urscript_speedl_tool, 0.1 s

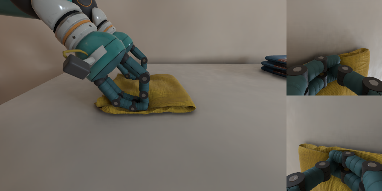R -1 125 205, 65 76 -5, -76 65 0, 0, tips 0 -2 144, 12 1 145, -12 -1 145. L -1 125 365, 64 77 3, 77 -64 0, 0, tips 0 1 144, 12 0 145, -12 1 144. Base. Head 0 29. Camera 945, 0 48 88, 100 0 0

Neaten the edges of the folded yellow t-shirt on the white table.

speedl(in_tool([-0.001, 0.006, 0.018, 0.00, 0.00, 0.00]), a=5) # right
rq_move(255) # right
set_thumb([0.000, 0.000, 0.000]) # right
set_index([0.000, 0.000, 0.000]) # right
set_middle([0.000, 0.000, 0.000]) # right
speedl(in_tool([-0.001, -0.005, 0.002, 0.00, 0.00, 0.00]), a=5) # left
rq_move(255) # left
set_thumb([0.000, 0.000, 0.000]) # left
set_index([0.000, 0.000, 0.000]) # left
set_middle([0.000, 0.000, 0.000]) # left
set_base([0.000, 0.000, 0.00])
set_head([0.00, 0.00])
